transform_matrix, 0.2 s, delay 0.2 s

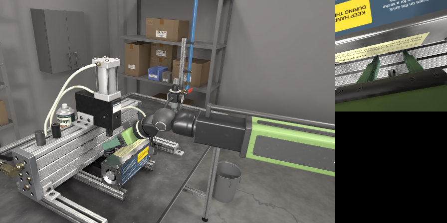R 887 98 130, 82 -1 -57, 0 100 0, 60. Camera 392 679 574, 40 -83 -39, -89 -45 6
matrix: -0.570 0.003 0.821 0.887 -0.002 1.000 -0.005 0.098 -0.821 -0.005 -0.570 0.130; gripper: 0.060

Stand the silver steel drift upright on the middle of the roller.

matrix: -0.425 0.006 0.905 0.852 0.002 1.000 -0.006 0.160 -0.905 -0.001 -0.425 0.167; gripper: 0.053
